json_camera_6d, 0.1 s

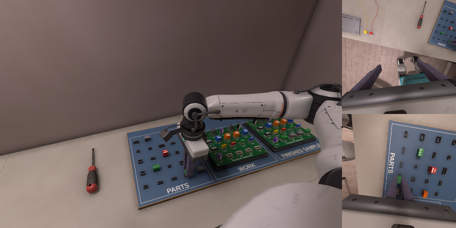R 59 194 574, 0 82 57, -31 -54 78, 13. L -285 92 100, 0 82 57, 74 -38 56, 128. Base. Head -42 34. Camera 526, 0 -82 -57
{"right": {"position": [0.059, 0.194, 0.574], "rotation": [-0.951, 0.171, -0.256, -0.308, -0.540, 0.783], "gripper": 0.013}, "left": {"position": [-0.285, 0.092, 0.100], "rotation": [-0.675, -0.417, 0.608, 0.738, -0.382, 0.556], "gripper": 0.128}, "base": [0.000, 0.000, 0.000], "head": [-0.741, 0.601]}

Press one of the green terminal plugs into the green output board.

{"right": {"position": [0.067, 0.171, 0.562], "rotation": [-0.951, 0.171, -0.257, -0.309, -0.540, 0.783], "gripper": 0.000}, "left": {"position": [-0.285, 0.092, 0.100], "rotation": [-0.675, -0.418, 0.608, 0.738, -0.382, 0.556], "gripper": 0.128}, "base": [0.000, 0.000, 0.000], "head": [-0.740, 0.601]}
